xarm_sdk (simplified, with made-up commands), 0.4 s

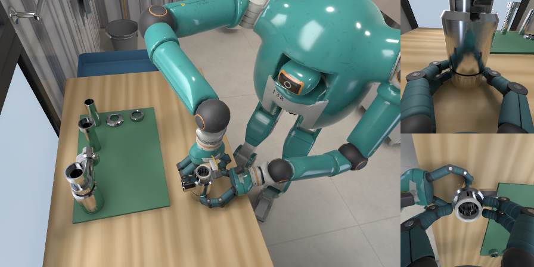R 508 -101 873, 1 1 -100, 80 -60 0, 48, tips 0 -33 129, 12 32 131, -12 32 130. L 503 -95 785, 65 -71 -26, -74 -67 -1, 54, tips 0 36 145, 12 -36 147, -12 -35 146. Base. Camera 853 57 1508, -56 -30 -77, -55 83 7
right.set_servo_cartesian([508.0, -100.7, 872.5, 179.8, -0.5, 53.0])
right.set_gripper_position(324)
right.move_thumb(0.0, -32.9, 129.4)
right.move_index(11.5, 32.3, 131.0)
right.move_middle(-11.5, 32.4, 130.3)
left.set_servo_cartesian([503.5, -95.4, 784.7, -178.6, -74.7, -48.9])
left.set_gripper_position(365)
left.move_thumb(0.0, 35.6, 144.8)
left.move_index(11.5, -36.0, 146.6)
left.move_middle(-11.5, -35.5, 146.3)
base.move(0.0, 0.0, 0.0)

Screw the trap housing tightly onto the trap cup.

right.set_servo_cartesian([507.7, -101.6, 872.5, 179.2, -0.4, 106.0])
right.set_gripper_position(310)
right.move_thumb(0.0, -31.3, 129.4)
right.move_index(11.5, 30.4, 130.5)
right.move_middle(-11.5, 29.9, 130.2)
left.set_servo_cartesian([503.3, -95.2, 785.1, -178.7, -74.9, -48.8])
left.set_gripper_position(265)
left.move_thumb(0.0, -2.1, 131.0)
left.move_index(11.5, -5.1, 137.6)
left.move_middle(-11.5, -4.6, 138.2)
base.move(0.0, 0.2, 0.0)
